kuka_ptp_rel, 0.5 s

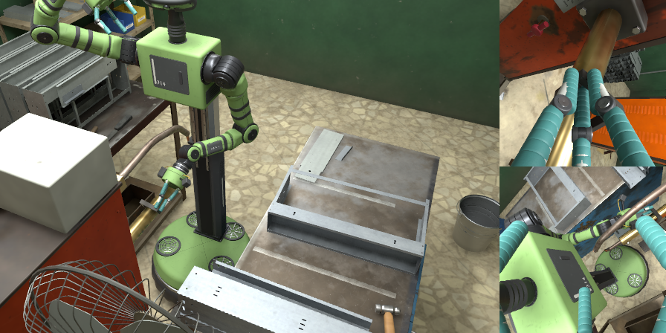R joints 117 40 -41 107 -48 89 19, 272 -49 760, 10 75 -66, 98 -18 -5, 102. L joints -20 9 -22 122 -24 -42 -68, 450 113 189, 88 -9 -46, 45 -12 88, 11. Torso joints 905. Camera 1347 854 1327, -70 -30 -64, -41 91 1

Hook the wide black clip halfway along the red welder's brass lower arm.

R: GRIP(102.0)
L: PTP_REL {A1 -0.12, A2 -0.34, A3 0.20, A4 -1.94, A5 -0.79, A6 1.89, A7 0.75}
L: GRIP(0.2)
